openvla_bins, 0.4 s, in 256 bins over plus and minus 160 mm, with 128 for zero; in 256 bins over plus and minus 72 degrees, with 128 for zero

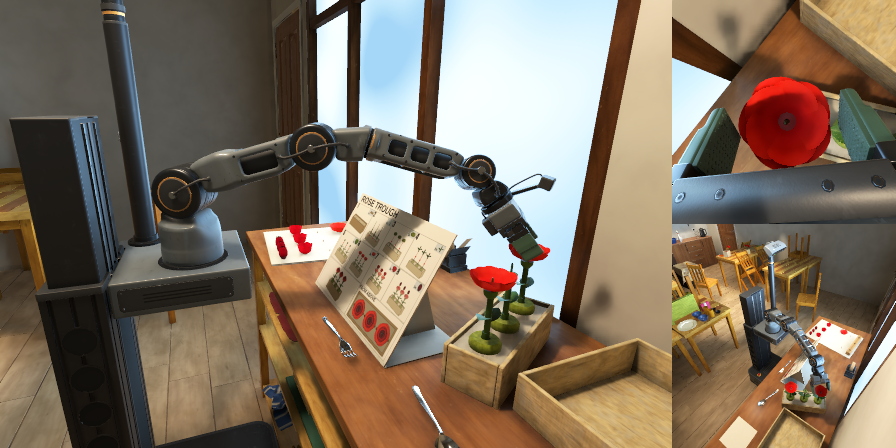R 403 42 816, 61 79 0, -35 27 -90, 90. Base. Camera 500, 0 -96 -28

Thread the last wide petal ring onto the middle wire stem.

126 110 125 128 130 129 254 128 128 128
